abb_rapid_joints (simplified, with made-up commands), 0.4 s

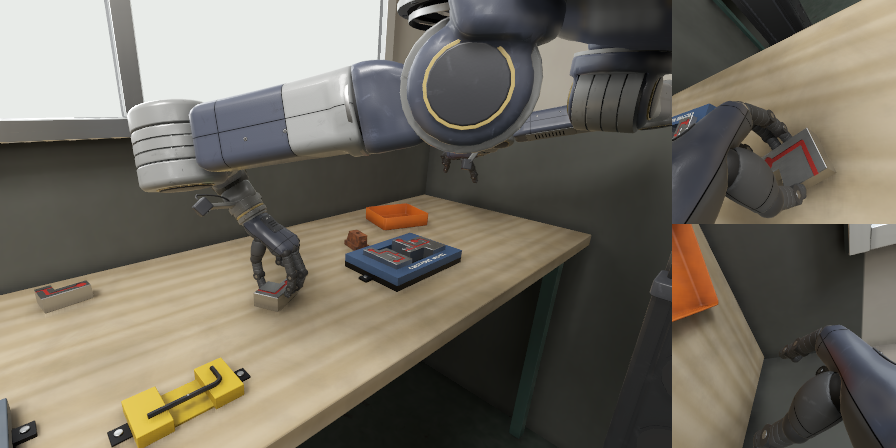R joints 87 87 -105 101 20 -44 38, 514 -521 166, 23 -61 -76, 97 7 23, 86, tips 15 -5 125, 23 94 128, 6 98 125, -10 40 66, -22 39 59. L joints 31 76 -101 58 114 -95 -126, 456 182 31, 0 0 -100, 89 46 0, 45, tips 15 -17 124, 24 -77 125, 6 -77 125, -10 -40 61, -21 -40 55. Torso joints 588. Base. Camera -105 518 377, 72 -62 -32, -65 -76 2
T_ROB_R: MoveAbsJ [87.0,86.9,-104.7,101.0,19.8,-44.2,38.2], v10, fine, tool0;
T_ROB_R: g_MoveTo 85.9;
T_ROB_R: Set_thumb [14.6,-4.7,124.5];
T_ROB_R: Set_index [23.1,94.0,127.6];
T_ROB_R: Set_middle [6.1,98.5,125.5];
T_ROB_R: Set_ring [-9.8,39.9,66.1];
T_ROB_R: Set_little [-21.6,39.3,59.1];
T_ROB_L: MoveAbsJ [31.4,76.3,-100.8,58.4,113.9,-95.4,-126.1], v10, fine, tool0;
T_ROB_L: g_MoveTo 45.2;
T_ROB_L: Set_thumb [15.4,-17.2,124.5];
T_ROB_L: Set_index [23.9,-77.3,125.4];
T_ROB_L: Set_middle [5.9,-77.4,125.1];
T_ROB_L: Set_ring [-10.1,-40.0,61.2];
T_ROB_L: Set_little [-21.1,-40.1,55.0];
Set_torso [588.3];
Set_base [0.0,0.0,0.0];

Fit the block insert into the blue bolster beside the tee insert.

T_ROB_R: MoveAbsJ [87.1,86.8,-104.7,101.2,19.6,-44.2,38.2], v10, fine, tool0;
T_ROB_R: g_MoveTo 86.3;
T_ROB_R: Set_thumb [14.5,-4.7,124.5];
T_ROB_R: Set_index [23.4,98.0,125.2];
T_ROB_R: Set_middle [6.1,98.3,125.5];
T_ROB_R: Set_ring [-9.8,39.8,66.1];
T_ROB_R: Set_little [-21.3,39.3,58.5];
T_ROB_L: MoveAbsJ [34.8,80.0,-97.8,64.3,116.9,-95.5,-117.3], v150, fine, tool0;
T_ROB_L: g_MoveTo 30.5;
T_ROB_L: Set_thumb [19.4,-58.6,110.2];
T_ROB_L: Set_index [21.8,-55.1,120.6];
T_ROB_L: Set_middle [5.7,-56.3,118.5];
T_ROB_L: Set_ring [-10.0,-41.1,57.8];
T_ROB_L: Set_little [-21.1,-41.1,52.3];
Set_base [0.0,0.1,0.0];
